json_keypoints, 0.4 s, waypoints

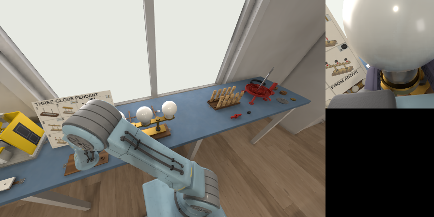R 467 292 1041, 79 -61 0, -61 -79 0, 51. Base. Camera 18 158 1527, 69 -23 -69, -32 -95 0
{"arm": {"points": [372.0, 364.9, 1041.3, 488.8, 320.1, 1041.3, 445.9, 264.0, 1041.2]}, "base": [0.0, 0.0, 0.000]}

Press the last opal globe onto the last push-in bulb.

{"arm": {"points": [371.9, 365.2, 1027.3, 483.1, 313.0, 1026.9, 451.4, 271.5, 1026.9]}, "base": [0.0, 0.2, 0.000]}
